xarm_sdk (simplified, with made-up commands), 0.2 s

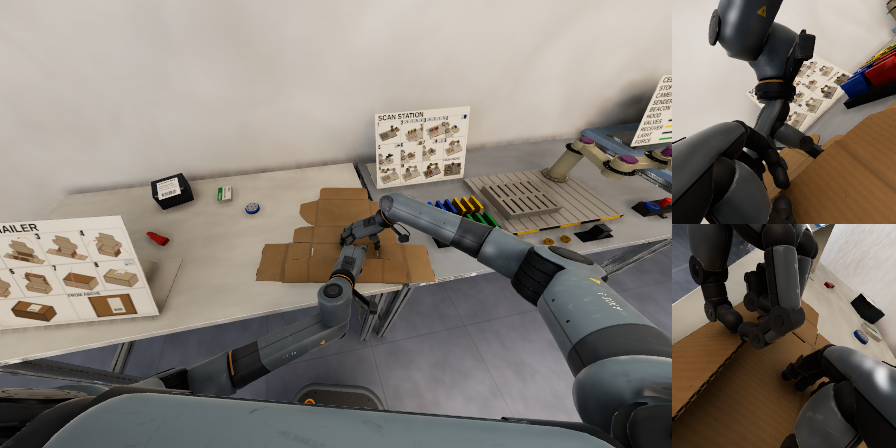R 577 -53 16, 1 3 -100, -4 100 3, 96, tips 17 -11 122, 29 106 123, 6 108 124, -18 107 121. L 498 -42 57, 51 -14 -85, -83 19 -52, 0, tips 18 -34 105, 25 -56 106, 6 -44 70, -13 -41 62. Base. Head 4 50. Camera 125 4 665, 65 4 -76, 6 -100 0
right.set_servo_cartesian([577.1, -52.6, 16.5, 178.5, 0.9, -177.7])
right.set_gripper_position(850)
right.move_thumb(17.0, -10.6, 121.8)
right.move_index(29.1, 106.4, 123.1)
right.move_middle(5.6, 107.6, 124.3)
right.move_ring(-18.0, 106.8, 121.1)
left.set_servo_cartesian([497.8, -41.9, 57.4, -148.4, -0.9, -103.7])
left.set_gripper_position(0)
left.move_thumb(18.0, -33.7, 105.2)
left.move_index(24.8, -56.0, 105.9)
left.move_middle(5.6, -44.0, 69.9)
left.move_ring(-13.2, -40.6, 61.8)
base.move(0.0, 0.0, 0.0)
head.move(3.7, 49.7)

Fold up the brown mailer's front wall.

right.set_servo_cartesian([573.7, -55.5, 4.5, 180.3, 0.0, -177.4])
right.set_gripper_position(761)
right.move_thumb(16.9, -6.9, 122.6)
right.move_index(29.1, 105.9, 123.5)
right.move_middle(5.6, 101.2, 126.4)
left.set_servo_cartesian([468.7, -41.0, 63.6, -154.1, -1.0, -99.6])
left.set_gripper_position(25)
left.move_thumb(17.0, -31.8, 107.2)
left.move_index(24.8, -62.0, 108.9)
left.move_middle(5.6, -44.0, 74.9)
left.move_ring(-13.2, -40.6, 66.8)
base.move(0.1, 0.0, 0.0)
